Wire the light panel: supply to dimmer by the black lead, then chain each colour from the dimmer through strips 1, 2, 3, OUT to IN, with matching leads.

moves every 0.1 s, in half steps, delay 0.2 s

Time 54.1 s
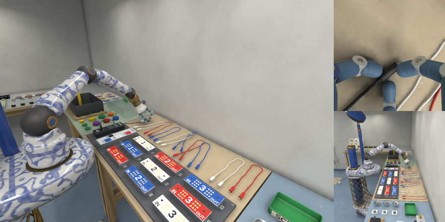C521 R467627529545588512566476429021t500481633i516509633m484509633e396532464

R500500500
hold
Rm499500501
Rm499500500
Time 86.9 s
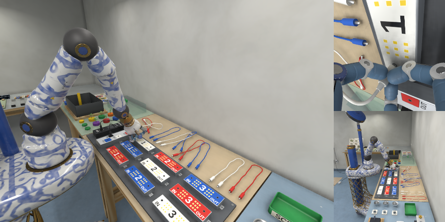C521 R462618456520583551403526496005t500489633i505503627m489509633e435496386

hold
hold
Ri500499500
R499502498500500500500t500504497m505496496
Rt500500501i499500500m501500500
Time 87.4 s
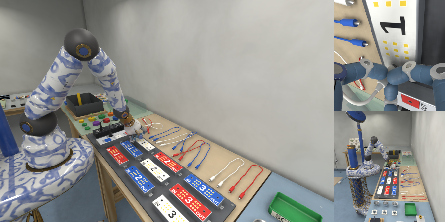C521 R462619456520583551403526496005t500489633i505503627m489509633e436496386

R499496498488500503500t500499500i501501500m499500500
R498488501466502511500t500498500i502501500m498501500
R500478509451502518500t500497499i503501500
R498474514446500522500t500497499i503502500m497501499
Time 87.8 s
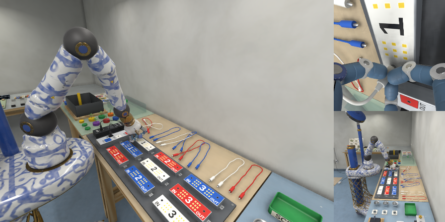C521 R462618455517589542403522494008t500488633i506504627m488510634e431493392

R500480511448500521500t500492500i507504503m495502500
R501488508450500520500t500494500i507504504m497500500
R501494506463500515500t500505500i501500505m504496500
R501496502479500507500t500507500i499499503m504496500
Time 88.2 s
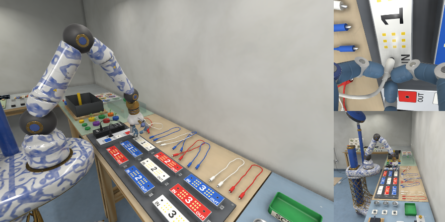C521 R461614457502600505401502490020t500480633i513508630m484511633e424492409

Ri497498501m505496499
Rt500505500i496497500m505496499
Rt500505500i496497500
Rt500505500i496498500m504497500
